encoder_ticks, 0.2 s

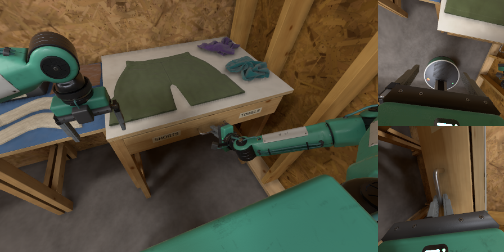R joints 58 67 -104 117 -29 -47 23, 572 -313 37, 90 14 -42, 42 1 91, 12. L joints 95 34 -83 115 98 -97 81, 492 99 291, 0 0 -100, 0 -100 0, 110. Torso joints 572. Base. Head -20 49. Camera 132 -28 650, 62 -23 -75, -34 -94 0
2706,2806,868,3378,1721,1513,2308,12,3126,2439,1105,3355,3158,941,2973,110,572,0,0,2048,1819,2601

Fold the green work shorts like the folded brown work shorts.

2680,2834,863,3424,1692,1488,2309,0,3127,2439,1106,3357,3158,941,2974,110,572,0,0,2048,1819,2601
